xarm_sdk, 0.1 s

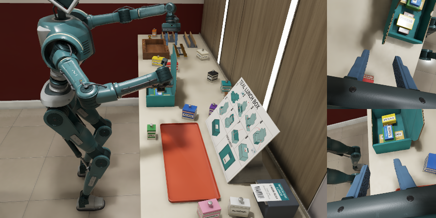R 474 -297 1047, -1 76 -65, 100 0 -2, 45. L 618 184 1076, 0 -37 -93, -100 0 0, 45. Base. Camera 332 -1417 1678, 13 82 -56, 99 -14 2
right.set_servo_cartesian([474.4, -296.7, 1046.8, -178.5, -49.4, 89.0])
right.set_gripper_position(350)
left.set_servo_cartesian([618.0, 184.4, 1075.9, 180.0, -21.6, -90.2])
left.set_gripper_position(350)
base.move(0.0, 0.0, 0.0)

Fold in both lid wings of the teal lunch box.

right.set_servo_cartesian([474.3, -296.8, 1046.6, -178.4, -49.4, 89.0])
left.set_servo_cartesian([618.0, 184.3, 1075.9, 180.0, -21.7, -90.2])
base.move(-13.7, 22.0, -2.5)
